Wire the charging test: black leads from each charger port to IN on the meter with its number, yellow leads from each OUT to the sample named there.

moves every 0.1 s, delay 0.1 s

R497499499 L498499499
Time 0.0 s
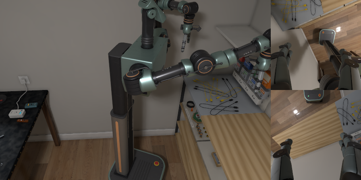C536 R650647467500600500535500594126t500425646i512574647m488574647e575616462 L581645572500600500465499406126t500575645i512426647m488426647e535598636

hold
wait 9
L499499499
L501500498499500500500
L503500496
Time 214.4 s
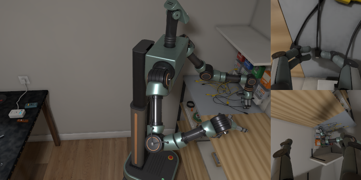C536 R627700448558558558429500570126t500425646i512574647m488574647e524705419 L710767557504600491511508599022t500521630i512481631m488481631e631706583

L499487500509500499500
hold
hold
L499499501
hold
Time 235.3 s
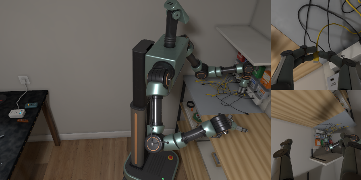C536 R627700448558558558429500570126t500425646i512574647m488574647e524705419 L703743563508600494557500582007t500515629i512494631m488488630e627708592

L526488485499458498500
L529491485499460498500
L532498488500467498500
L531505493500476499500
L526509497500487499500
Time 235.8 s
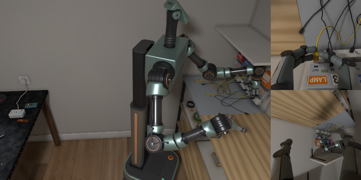C536 R627700447558558558429500570126t500425646i512574647m488574647e524705419 L721742556512599501495500600007t500515629i512494631m488488630e637699578

L518509500
L509505502500499499500
L502501502
hold
hold
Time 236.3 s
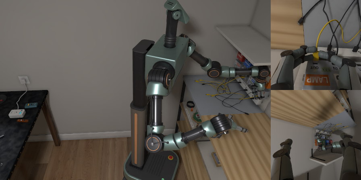C536 R627700448558558558429500570126t500425646i512574647m488574647e524705419 L724744556513599501493500600007t500515629i512494631m488488630e640695576

hold
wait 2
L501500500
L502502500500499500500
L503501500
L504500501
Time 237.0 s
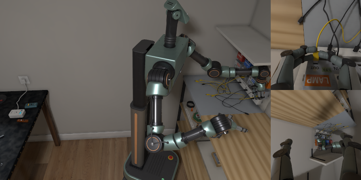C536 R627700448558558558429500570126t500425646i512574647m488574647e524705419 L725745556513599501492500600007t500515629i512494631m488488630e641694576

L504499501
L503499501
L504499502
L505499502
L505498502
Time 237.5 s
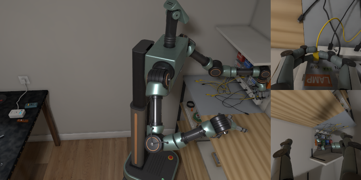C536 R627700448558558558429500570126t500425646i512574647m488574647e524705419 L727745556512599501492500600007t500515630i512494631m488488630e643691575

L505497501
hold
L506496502
L506495502
hold
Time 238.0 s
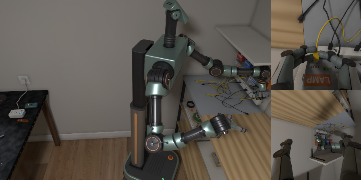C536 R627700447558557558429500570126t500425646i512574647m488574647e525705419 L727745556512599501492500600007t500515630i512494631m488488630e643691575

hold
L507494502
L508493502
Lt500479485m500517490
L509493502
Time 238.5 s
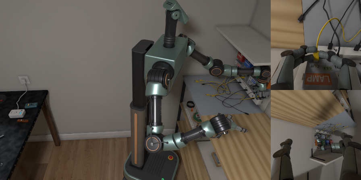C536 R627700447558557558429500570126t500425646i512574647m488574647e525705419 L727744556512599501492500600007t500515630i512494631m488488631e643690574

hold
hold
hold
L509494502
L510494502
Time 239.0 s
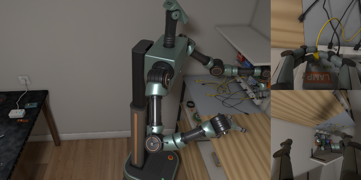C536 R627700447558557558429500570126t500425646i512574647m488574647e525705419 L727744556511599501492499600007t500515630i512494631m488488631e644689574

L511493502
L512493502
hold
hold
Lt500478485i500519487
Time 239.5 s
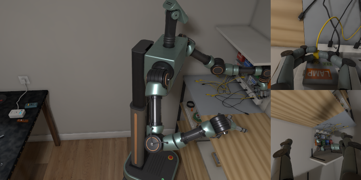C536 R627700447558557558429500570126t500425646i512574647m488574647e525705420 L728743556511599501492499600007t500515630i512494632m488488631e645687574

hold
hold
L508497502
L509497502
hold
L508497502
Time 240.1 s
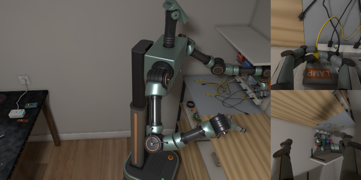C536 R627700447558557558429500570126t500425646i512574647m488574647e525705420 L728743556511599502493499600006t500514630i512494632m488488631e645687574

L505497502
L503497502
L502497501t500484489i500512491m500512492
Lt500496495i500498496m500502497
Lt500505499i500489498m500494499
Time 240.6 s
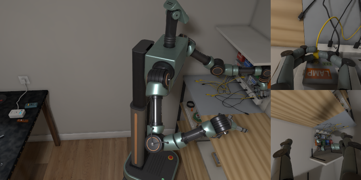C536 R627700448558558558429500570126t500425646i512574647m488574647e525705419 L728743556512599501492499600007t500514630i512493631m488487631e644689574

L502497501t500506500i500487499m500493500
Lt500507502i500487501m500493501
L501499501t500503501i500489502m500497501
Li500497501m500498500
L497498501t500497499i500503500m500501500
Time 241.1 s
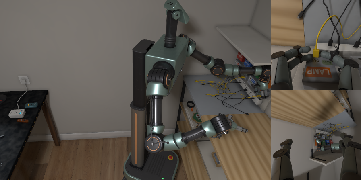C536 R628700448558558558429500570126t500425646i512574647m488574647e524705419 L729742556513599501492500600023t500521630i512478631m488482630e644689574

L490493500t500495498i500503499
L480488498500501500500t500492497i500505498m500505498
L467487491500509501500t500489495i500507497m500508497
L460492483500519502500t500502501i500502501m500500501
L462503475500530503500
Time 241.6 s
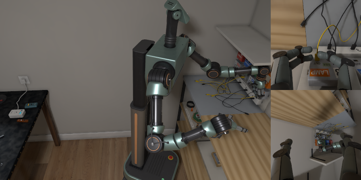C536 R627700448558558558429500570126t500425646i512574647m488574647e524705419 L718738553512599500505500600008t500511626i512485629m488487629e637699576

L471516471501536504500i500498502
L480531474501539504500
L486541479501537504500
L491544488501526503500
L496539496501513501500
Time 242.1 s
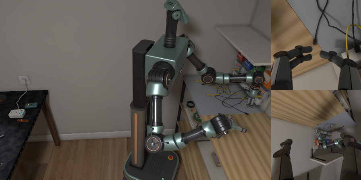C536 R628700447558558558429500570126t500425646i512574647m488574647e524705419 L708754541504600496561500579017t500518629i512484630m488484631e631704570

L498531501
L499522502
L499511501
hold
hold
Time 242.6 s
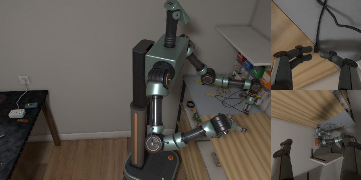C536 R627700448558558558429500570126t500425646i512574647m488574647e524705419 L707764540504600496564500577017t500518629i512484630m488484631e630705570

hold
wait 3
L499506501501500501500
L499512501502500503500
L499515501502500503500
L500513501502500502500
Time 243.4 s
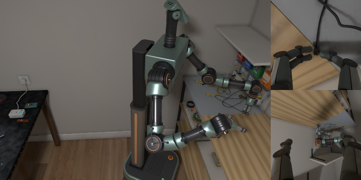C536 R627700448558558558429500570126t500425646i512574647m488574647e524705419 L707769541501600499564500577017t500518629i512484630m488484631e632703568

L499510501
L499505500
L498502500500500500500
hold
L499500501
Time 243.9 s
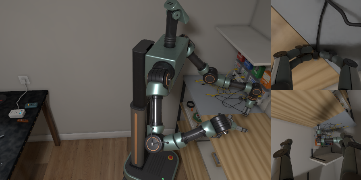C536 R627700448558558558429500570126t500425646i512574647m488574647e524705419 L707772541500600500564500577017t500518629i512484630m488484630e633701567

Lm500499500
Lt500495500i500504500m500504500
L499500501499500499500i500505500m500505500
L499501501498500498500
Lt500497500i500504500m500505500
Lt500502500i500504500m500499500
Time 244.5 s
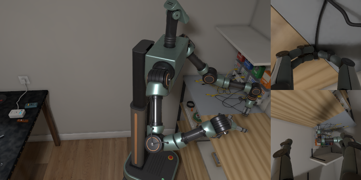C536 R627700447558558558429500570126t500425646i512574647m488574647e524705419 L707772540502600498564500577008t500513629i512489630m488488631e632703568

Li500504501
Lt500498499i500501500m500503499
Lt500489495i500506497m500510496
Lt500482489i500511493m500515492
Lt500481487i500514491m500516490
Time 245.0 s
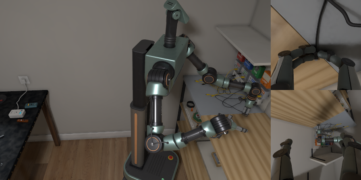C536 R627700448558558558429500570126t500425646i512574647m488574647e524705419 L707772541502600498564500577005t500512629i512492629m488489630e632703568

L499502501m500517490
Li500514491
hold
L499502501500500500500
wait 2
L500499501
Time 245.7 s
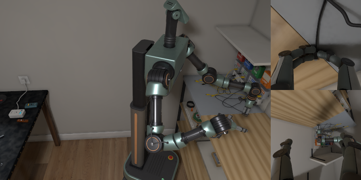C536 R627700448558558558429500570126t500425646i512574647m488574647e524705419 L707772541502600498564500577004t500512629i512492629m488489630e632703568

hold
hold
hold
L499499501
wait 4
Lt500482488i500513492m500517491
Lt500490493i500506496m500509495
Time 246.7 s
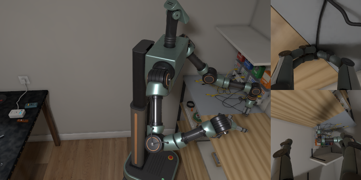C536 R627700448558558558429500570126t500425646i512574647m488574647e524705419 L708772541502600498564500577004t500512629i512492629m488489630e632703568

Lt500500499i500497500m500500499
Lt500505501i500493501m500496500
Lt500506501i500492501m500495500
Lt500505501
Lt500504501i500496501m500498500
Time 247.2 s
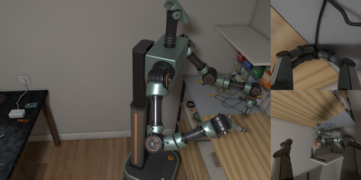C536 R627700448558558558429500570126t500425646i512574647m488574647e524705419 L708772541502600498564500577013t500516629i512486630m488485630e632703568

Li500497501
L499500501
L498503501501500501500m500501500
L498504501
L498504501501500501500
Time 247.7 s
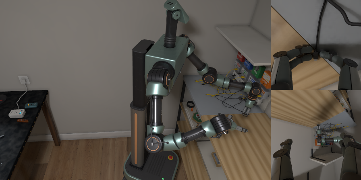C536 R627700448558558558429500570126t500425646i512574647m488574647e524705419 L708772541501600499564500577017t500518629i512484630m488484630e633702568

hold
Lt500497499i500501500m500502499
Lt500494498i500504499m500504499
Lt500493497i500505498m500505498
Lt500501501i500500501m500498501
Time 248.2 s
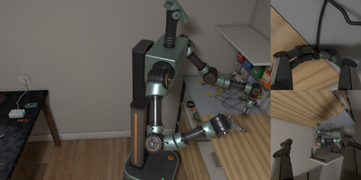C536 R627700447558558558429500570126t500425646i512574647m488574647e524705419 L708772540501600499564500577011t500515628i512486629m488487629e633701567

Lt500503502i500502502m500498502
Li500502502
Li500503502
Li500503501
Li500503501
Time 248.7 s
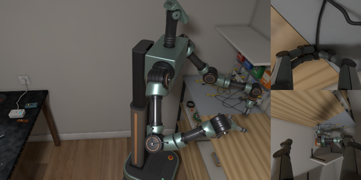C536 R627700447558558558429500570126t500425646i512574647m488574647e524705419 L707772540501600499564500577010t500515628i512489629m488487630e633701567

Li500504501
hold
Li500504501
Li500504501
Lt500496498i500502499m500503499
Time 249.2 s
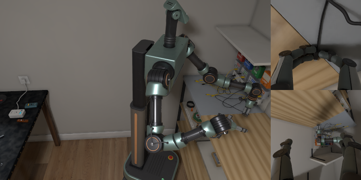C536 R627700447558558558429500570126t500425646i512574647m488574647e524705419 L707772540501600499564500577008t500516628i512493630m488487630e633701567

Lt500488494i500506496m500509496
Lt500482488i500511492m500514492
Lt500481488i500514491m500514492
Li500514492
Lm500514492
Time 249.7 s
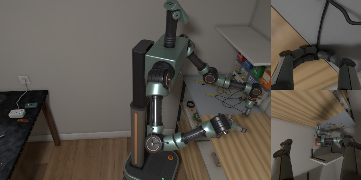C536 R627700447558558558429500570126t500425646i512574647m488574647e524705419 L708772540501600499564500577005t500513628i512493629m488489629e633701567

Li500515491
Lt500482488m500515492
L497500501
L494491501
L490478501
L485461502500499500500t500481487i500517490m500516491
